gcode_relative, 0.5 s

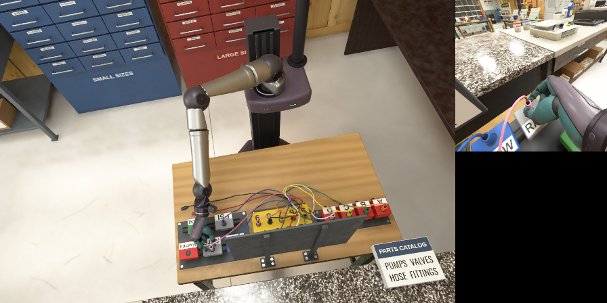R 674 -354 123, 53 37 -76, 58 -81 1, 4, tips 16 33 124, 16 59 125, 7 45 64, -10 42 57, -22 42 52. Base. Camera 1012 -174 1408, -51 -4 -86, 12 99 -12

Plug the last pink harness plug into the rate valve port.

G91 G1 X-0.4 Y0.5 Z-0.7 A0.0 B0.0 C0.0 S0.0
M100 (thumb) -0.7 4.8 -1.2
M100 (index) 0.3 -4.7 -1.2
M100 (middle) 0.0 0.0 -1.2
M100 (ring) 0.1 1.1 0.1
M100 (little) -0.4 -0.3 -0.9
